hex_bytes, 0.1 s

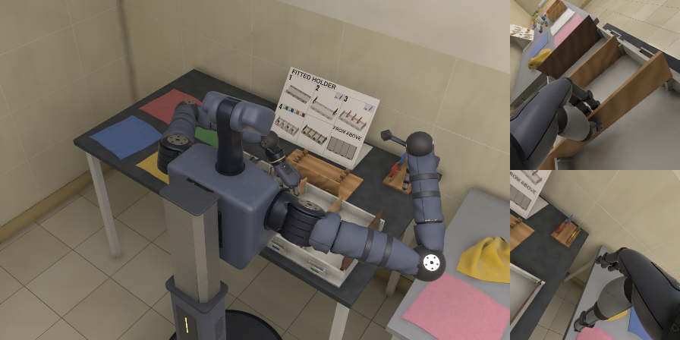R 510 1017 1146, 0 100 0, 59 0 81, 96, tips 15 -12 123, 21 106 124, 4 106 125, -13 107 122, -28 104 102. L 140 1263 1294, 1 100 -3, -73 3 68, 0, tips 10 -36 124, 23 -52 124, 3 -50 123, -10 -43 56, -22 -42 51. Base. Camera 1336, 2 66 75, 100 -2 0

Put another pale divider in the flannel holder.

8008008008008008000008008008008008008008008008008008008008008008007FB7FD80B800800800FFF800800800800800800800800800800800800800800800800800800
